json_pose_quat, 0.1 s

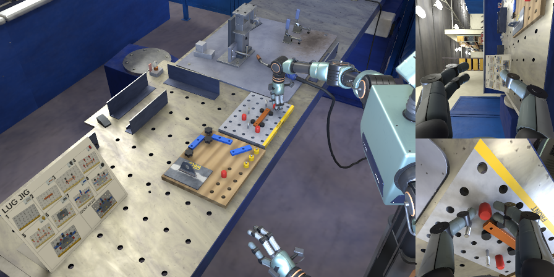R 324 -742 34, 1 3 -100, -26 97 2, 29, tips 0 -24 145, 12 23 146, -12 23 146. L 501 199 256, 65 -76 2, 5 2 -100, 55, tips 0 37 145, 12 -35 146, -12 -35 146. Base. Camera 589 884 1283, 4 -74 -67, -100 -3 -3
{"right": {"position": [0.324, -0.742, 0.034], "rotation": [0.005, -0.129, 0.992, 0.013], "gripper": 0.029, "thumb": [0.000, -0.024, 0.145], "index": [0.012, 0.023, 0.146], "middle": [-0.012, 0.023, 0.146]}, "left": {"position": [0.501, 0.199, 0.256], "rotation": [0.265, -0.229, 0.663, -0.662], "gripper": 0.055, "thumb": [0.000, 0.037, 0.145], "index": [0.012, -0.035, 0.146], "middle": [-0.012, -0.035, 0.146]}, "base": [0.000, 0.000, 0.000]}

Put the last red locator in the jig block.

{"right": {"position": [0.324, -0.744, 0.040], "index": [0.012, 0.022, 0.146], "middle": [-0.012, 0.022, 0.146]}, "left": {"gripper": 0.056, "index": [0.012, -0.036, 0.146], "middle": [-0.012, -0.036, 0.146]}}
